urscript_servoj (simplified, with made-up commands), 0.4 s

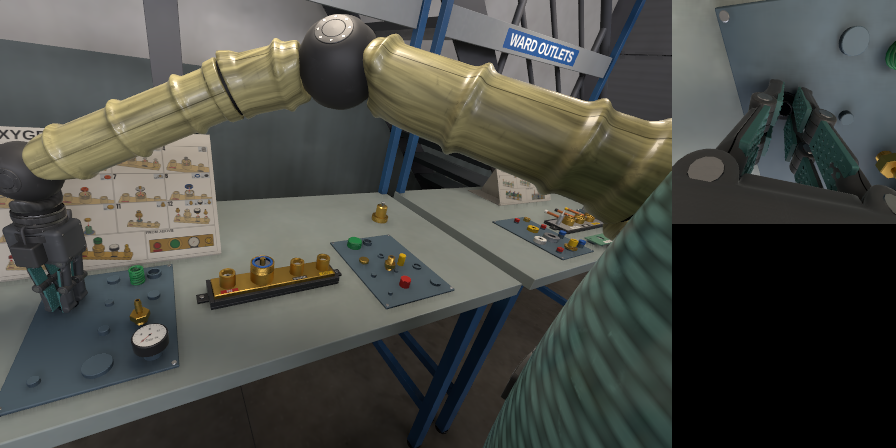R joints 104 -17 50 59 -51 -62 95, 785 327 909, 0 1 -100, -56 -83 0, 13. Torso joints 700. Camera 181 255 1334, 66 -60 -45, -61 -78 14
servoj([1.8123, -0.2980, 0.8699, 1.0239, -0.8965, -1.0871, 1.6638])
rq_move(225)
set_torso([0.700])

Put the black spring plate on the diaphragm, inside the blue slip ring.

servoj([1.8745, -0.2388, 0.8977, 1.1257, -0.9056, -1.0860, 1.6893])
rq_move(235)
set_torso([0.702])
